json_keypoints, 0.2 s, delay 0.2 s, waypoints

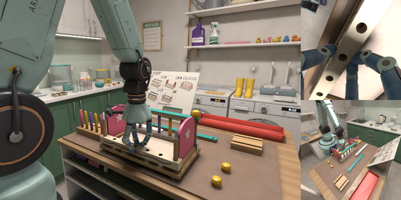R 325 -3 67, 0 0 -100, 100 -1 0, 13, tips 0 -31 146, 6 5 144, -4 5 145. Base. Camera -90 -329 354, 81 54 -24, 55 -84 -1
{"arm": {"points": [325.4, -2.3, 187.1, 308.5, -2.5, 67.1, 341.8, -3.0, 67.1], "thumb": [0.0, -30.7, 145.7], "index": [5.5, 4.8, 144.1], "middle": [-3.8, 4.7, 145.2]}, "base": [0.0, 0.0, 0.000]}

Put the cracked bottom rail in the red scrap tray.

{"arm": {"points": [324.5, -2.8, 192.3, 297.7, -2.4, 72.2, 352.2, -2.6, 72.4], "thumb": [0.0, 5.5, 126.4], "index": [-29.0, -16.4, 105.9], "middle": [31.8, -18.7, 103.6]}, "base": [-0.7, -0.4, 0.000]}
